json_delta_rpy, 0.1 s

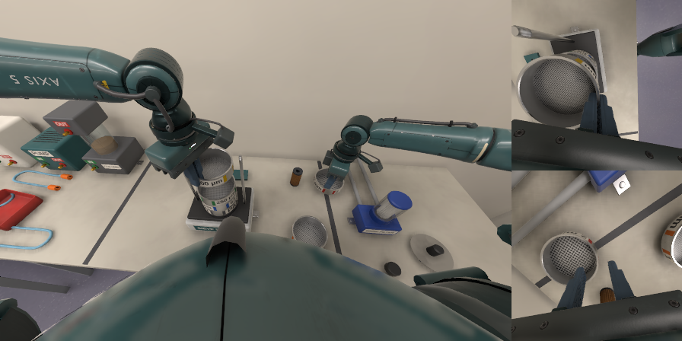R 424 -303 82, 1 0 -100, -84 55 -1, 36. L 351 94 249, -1 1 -100, -83 56 2, 3. Base. Head -7 50. Camera 106 -9 552, 64 -8 -77, -12 -99 0

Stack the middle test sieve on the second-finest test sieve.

{"left": {"position": {"x": 0.0, "y": 0.0, "z": -4.3}, "grip": 0.00}}
